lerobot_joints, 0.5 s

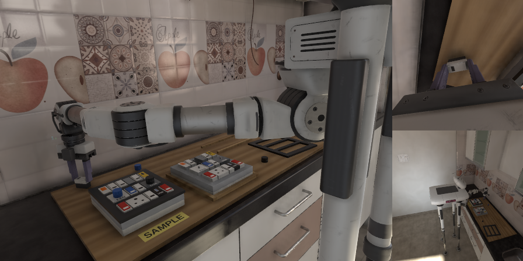R joints -51 89 90 52 90 90 58, 850 292 867, -1 0 -100, -85 -53 1, 45. Torso joints 617. Base. Camera 7 514 1219, 72 -64 -27, -67 -74 -7
{"j1.pos": -51.3, "j2.pos": 89.5, "j3.pos": 90.2, "j4.pos": 51.7, "j5.pos": 90.4, "j6.pos": 90.2, "j7.pos": 57.8, "grip.pos": 41, "t1.pos": 616.7, "forward.pos": 0.0, "left.pos": 0.0, "turn_left.pos": 0.0}

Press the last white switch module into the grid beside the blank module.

{"j1.pos": -51.3, "j2.pos": 91.8, "j3.pos": 89.2, "j4.pos": 51.6, "j5.pos": 89.2, "j6.pos": 92.4, "j7.pos": 57.9, "grip.pos": 27, "t1.pos": 616.8, "forward.pos": 0.0, "left.pos": -0.1, "turn_left.pos": 0.0}
